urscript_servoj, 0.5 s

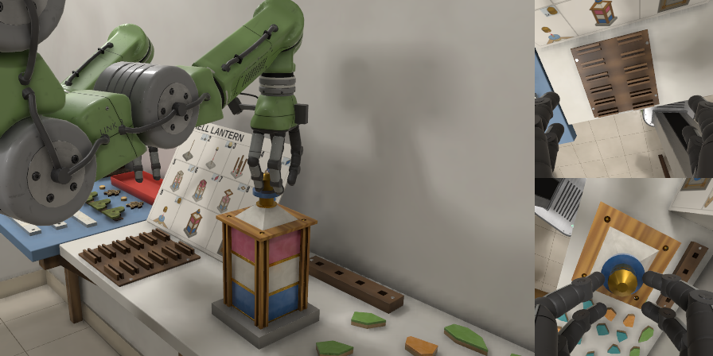R joints -30 9 81 22 121 146 113, 506 48 274, 0 -1 -100, 78 62 -1, 38, tips 19 -27 147, 18 27 147, -18 27 147, -18 -27 147. L joints 36 -36 87 66 72 -162 126, 359 402 223, 0 0 -100, 0 -100 0, 126, tips 18 74 147, 18 -74 147, -18 -74 147, -18 74 147. Torso joints 842. Base. Camera 79 -736 561, 44 84 -30, 89 -46 1
servoj([-0.5258, 0.1530, 1.4111, 0.3833, 2.1150, 2.5482, 1.9701]) # right
rq_move(178) # right
set_thumb([0.019, -0.027, 0.147]) # right
set_index([0.018, 0.027, 0.147]) # right
set_middle([-0.018, 0.027, 0.147]) # right
set_ring([-0.018, -0.027, 0.147]) # right
servoj([0.6336, -0.6218, 1.5254, 1.1495, 1.2644, -2.8290, 2.2017]) # left
rq_move(0) # left
set_thumb([0.018, 0.074, 0.147]) # left
set_index([0.018, -0.074, 0.147]) # left
set_middle([-0.018, -0.074, 0.147]) # left
set_ring([-0.018, 0.074, 0.147]) # left
set_torso([0.842])
set_base([0.000, 0.000, 0.0000])

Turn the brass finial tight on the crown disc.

servoj([-0.5484, 0.2278, 1.4107, 0.2655, 2.1959, 2.4434, 1.0082]) # right
set_thumb([0.018, -0.027, 0.147]) # right
set_index([0.018, 0.028, 0.147]) # right
set_middle([-0.018, 0.026, 0.147]) # right
servoj([0.6337, -0.6259, 1.5363, 1.1438, 1.2686, -2.8325, 2.2055]) # left
set_torso([0.841])
set_base([0.000, 0.000, -0.0002])
